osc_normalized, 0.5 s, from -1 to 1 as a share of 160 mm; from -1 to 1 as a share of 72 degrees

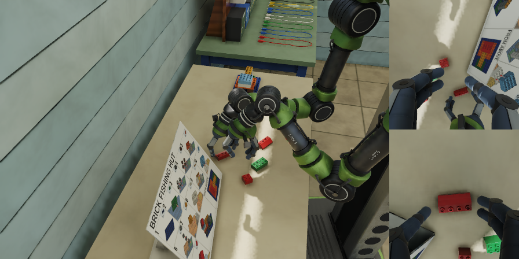R 504 -105 781, 0 0 -100, -88 -48 0, 77, tips 0 -48 145, 12 47 146, -12 46 146. L 456 50 919, -1 0 -100, 100 1 -1, 35, tips 0 27 145, 12 -25 147, -12 -25 147. Base. Camera 575 803 1724, 3 -74 -67, -100 -1 -4

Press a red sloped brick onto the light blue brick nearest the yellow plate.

[0.000, -0.004, -0.107, 0.000, 0.000, 0.004, -0.24, 0.000, 0.000, 0.000, 0.000, 0.000, 0.000, 0.000, 0.000, 0.000, 0.000, 0.000, 0.000, 0.000, 0.000, 0.000, 0.45, 0.000, 0.000, 0.000, 0.000, 0.000, 0.000, 0.000, 0.000, 0.000, 0.000, 0.000, 0.000]
